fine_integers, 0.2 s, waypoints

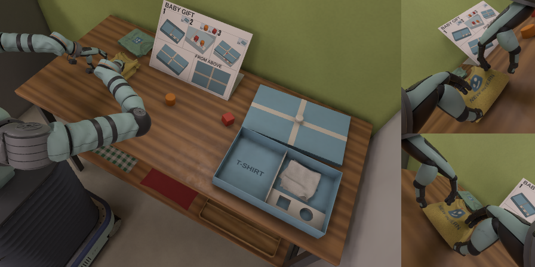R 591 -40 58, 13 24 -96, 97 19 18, 44, tips 13 11 104, 18 68 105, 3 67 105. L 595 54 58, 10 -25 -96, -93 32 -17, 44, tips 13 -11 104, 18 -67 105, 3 -68 105. Base. Camera -67 -749 994, 51 22 -83, 48 -88 7
59059,-3989,5813,-19227,-23825,-4192,4388,1270,1092,10405,1780,6768,10518,347,6713,10482,59523,5407,5758,17533,-24928,4048,4372,1257,-1096,10421,1821,-6702,10522,336,-6753,10510,0,0,0

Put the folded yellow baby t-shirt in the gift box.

59147,-3869,5152,-19222,-23826,-4184,4416,1277,1070,10404,1777,6787,10519,349,6703,10477,59535,5454,5095,17532,-24927,4044,4399,1266,-1072,10421,1817,-6717,10522,340,-6758,10506,-5,22,2
